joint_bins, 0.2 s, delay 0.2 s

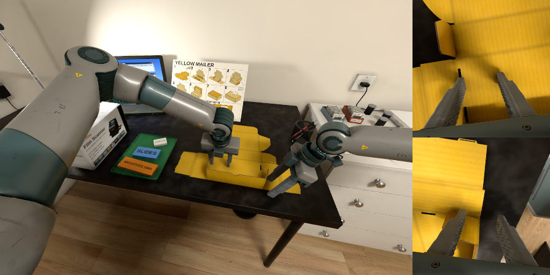R joints 97 45 -111 115 -82 53 -25, 538 -133 32, 0 38 -93, -100 0 0, 56. L joints 102 20 -118 106 -103 63 -91, 625 62 17, 27 0 -96, -1 -100 0, 57. Torso joints 565. Base. Head 12 40. Camera 135 17 560, 75 16 -64, 21 -98 0

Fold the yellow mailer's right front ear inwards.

128 121 129 129 124 127 138 111 128 128 128 128 128 128 128 116 128 128 128 128 128 128
